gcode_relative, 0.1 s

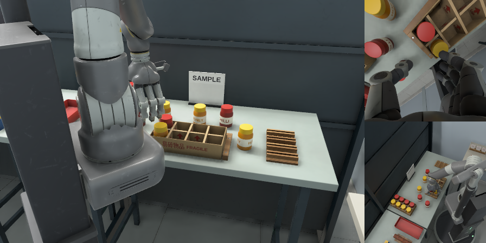R 269 242 132, 0 -7 -100, -6 -100 7, 67, tips 0 -43 176, 30 41 178, 0 47 178, -30 40 178. Camera -133 -603 591, 48 74 -48, 83 -55 -1

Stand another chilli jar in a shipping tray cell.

G91 G1 X-13.4 Y19.5 Z-0.6 A0.6 B0.1 C0.0 S65.4
